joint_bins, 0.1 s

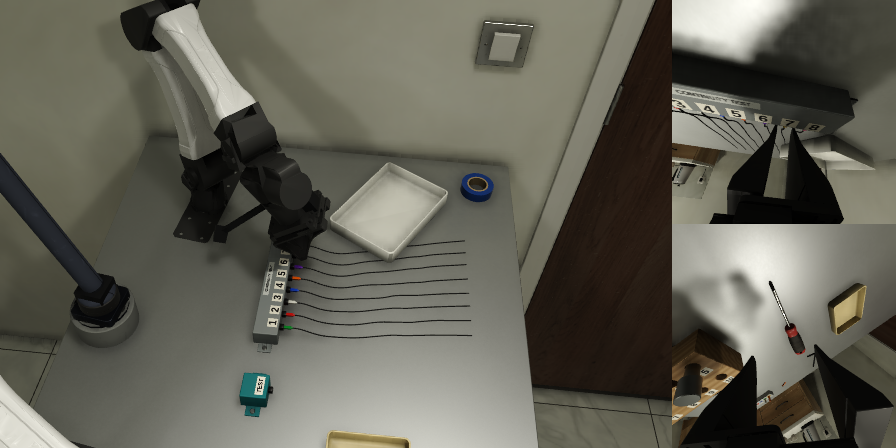R joints -20 -4 111 55 66 -7, 346 -338 118, 40 28 -87, 10 93 34, 75. L joints 35 -23 146 31 113 38, 271 203 34, 55 8 -83, -15 99 0, 18. Camera 486 -525 948, -14 65 -74, 97 24 3

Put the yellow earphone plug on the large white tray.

128 128 128 128 128 128 255 129 128 129 127 128 129 62
